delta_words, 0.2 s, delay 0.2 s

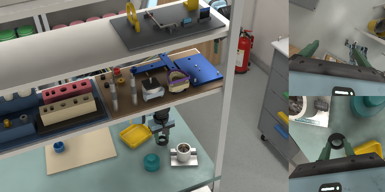R 2 1115 1015, 0 100 1, -92 0 -39, 40. L 373 996 1579, 0 100 0, -72 0 -69, 110. Base. Camera 1161, -5 64 76, 100 7 0

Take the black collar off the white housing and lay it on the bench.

R right 1 down 19 close 10 L right 0
